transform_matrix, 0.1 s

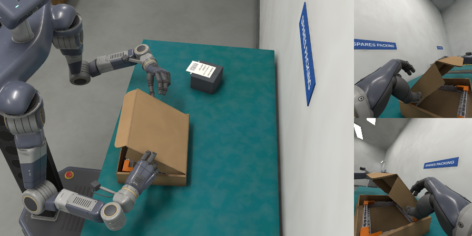R 438 -169 141, 8 86 -51, 49 41 77, 38, tips 15 21 124, 24 74 126, 6 73 125, -10 41 66, -21 39 60. L 425 147 156, 20 -83 -52, -56 34 -76, 60, tips 14 -10 124, 24 -85 125, 6 -84 125, -10 -40 65, -22 -39 59. Base. Camera 659 -1022 1295, -9 68 -73, 99 13 0
right matrix: -0.869 0.487 0.082 0.438 0.312 0.411 0.857 -0.169 0.384 0.770 -0.509 0.141; gripper: 0.038; thumb: 0.015 0.021 0.124; index: 0.024 0.074 0.126; middle: 0.006 0.073 0.125; ring: -0.010 0.041 0.066; little: -0.021 0.039 0.060
left matrix: -0.804 -0.558 0.205 0.425 -0.446 0.339 -0.828 0.147 0.393 -0.757 -0.522 0.156; gripper: 0.060; thumb: 0.014 -0.010 0.124; index: 0.024 -0.085 0.125; middle: 0.006 -0.084 0.125; ring: -0.010 -0.040 0.065; little: -0.022 -0.039 0.059
base: 0.000 0.000 0.000

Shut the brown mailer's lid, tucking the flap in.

right matrix: -0.870 0.487 0.081 0.438 0.311 0.413 0.856 -0.168 0.384 0.770 -0.510 0.140; gripper: 0.037; thumb: 0.015 0.020 0.125; index: 0.024 0.072 0.126; ring: -0.010 0.041 0.065
left matrix: -0.732 -0.651 0.200 0.445 -0.503 0.318 -0.804 0.143 0.460 -0.689 -0.560 0.179; gripper: 0.070; thumb: 0.015 -0.005 0.124; index: 0.024 -0.089 0.125; middle: 0.006 -0.089 0.125; ring: -0.010 -0.040 0.066; little: -0.021 -0.039 0.059
